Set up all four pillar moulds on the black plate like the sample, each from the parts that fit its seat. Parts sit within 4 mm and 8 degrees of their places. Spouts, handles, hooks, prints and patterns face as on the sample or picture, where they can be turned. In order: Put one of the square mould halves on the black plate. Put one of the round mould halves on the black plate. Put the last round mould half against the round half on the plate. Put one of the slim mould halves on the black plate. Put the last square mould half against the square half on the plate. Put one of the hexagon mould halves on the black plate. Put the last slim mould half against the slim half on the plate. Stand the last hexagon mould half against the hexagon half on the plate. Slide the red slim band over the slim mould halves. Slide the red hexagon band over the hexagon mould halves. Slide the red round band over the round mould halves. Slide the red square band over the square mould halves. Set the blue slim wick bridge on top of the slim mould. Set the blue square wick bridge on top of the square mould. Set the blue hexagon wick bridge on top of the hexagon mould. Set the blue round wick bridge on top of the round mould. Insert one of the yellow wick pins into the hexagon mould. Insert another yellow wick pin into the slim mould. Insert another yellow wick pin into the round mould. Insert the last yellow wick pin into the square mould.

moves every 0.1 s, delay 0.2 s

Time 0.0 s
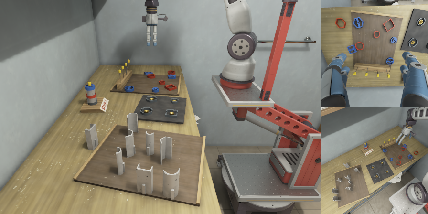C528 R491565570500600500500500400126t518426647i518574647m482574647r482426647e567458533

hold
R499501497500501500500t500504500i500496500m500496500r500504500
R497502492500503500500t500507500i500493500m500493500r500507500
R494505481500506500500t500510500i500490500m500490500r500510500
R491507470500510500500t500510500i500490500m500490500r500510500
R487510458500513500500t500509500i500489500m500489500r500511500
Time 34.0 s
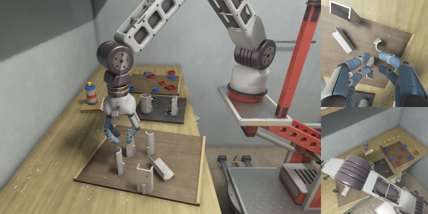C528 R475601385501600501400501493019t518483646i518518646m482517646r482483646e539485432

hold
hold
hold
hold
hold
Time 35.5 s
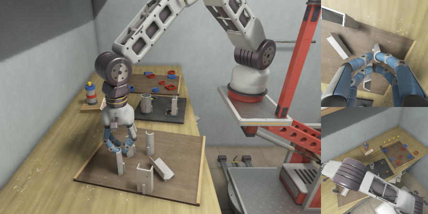C528 R474607383500600500400500491005t518490646i518511646m482509647r482490646e537490428

Rt500499500i500500501r500504500
Rt500503499i500495498m500496498r500504499
Rt500509496i500486493m500487493r500513494
Rt500516492i500478488m500479487r500521488
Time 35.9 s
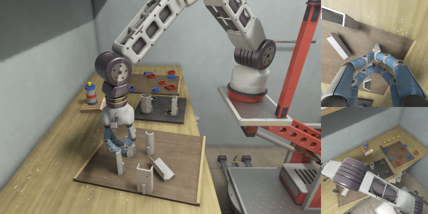C528 R474607383500600500400500491002t518492647i518510647m482506647r482492647e537490428

Rt500516491i500476487m500477486r500523487
Rt500516491m500477487r500523487
R500496500
R501490501t500515492
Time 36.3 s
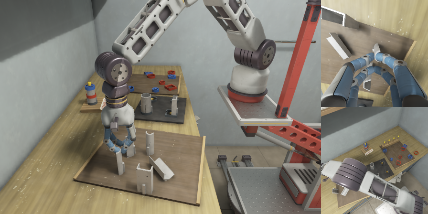C528 R474607383500600500400500491000t518494646i518508646m482504646r482494646e537490428

R502478504
R503464508
R504453512
R506450513500501500500
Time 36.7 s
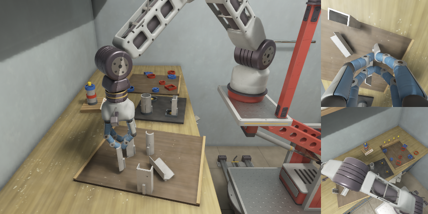C528 R474602384500600500400500491000t518495646i518508646m482504646r482494646e538488429

R508456517
R511466525500502500500
R515479536500502500500
R519490544500503500500
